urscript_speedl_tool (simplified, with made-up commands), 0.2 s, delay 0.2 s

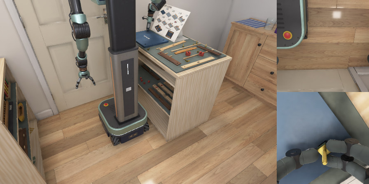R 106 639 1894, -13 99 4, 10 -3 99, 8, tips 0 -14 130, 12 13 131, -12 9 131. L -448 871 1182, -5 100 -3, -88 -6 -47, 126, tips 0 75 145, 12 -74 147, -12 -74 147. Base. Camera 1480, 0 62 78, 100 0 0

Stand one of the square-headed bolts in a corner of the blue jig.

right: speedl(in_tool([-0.007, 0.001, 0.014, 0.01, -0.01, 0.00]), a=5)
right: rq_move(255)
right: set_thumb([0.000, 0.000, 0.000])
right: set_index([0.000, 0.000, 0.000])
right: set_middle([0.000, 0.000, 0.000])
left: speedl(in_tool([0.000, 0.000, 0.000, 0.00, 0.00, 0.00]), a=5)
left: rq_move(0)
left: set_thumb([0.000, 0.000, 0.000])
left: set_index([0.000, 0.000, 0.000])
left: set_middle([0.000, 0.000, 0.000])
set_base([0.000, 0.000, 0.00])
